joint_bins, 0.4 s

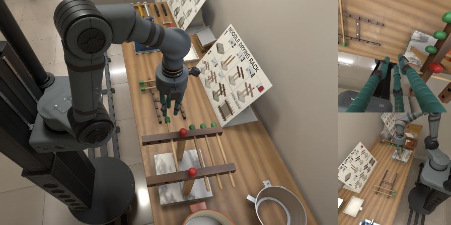R joints 40 -66 5 121 -18 63 124, 421 14 234, 0 -1 -100, 91 -42 0, 31. Torso joints 799. Base. Camera 358 -462 900, 7 57 -82, 100 -8 3

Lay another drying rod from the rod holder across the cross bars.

129 130 130 127 128 127 125 62 128 128 128 128
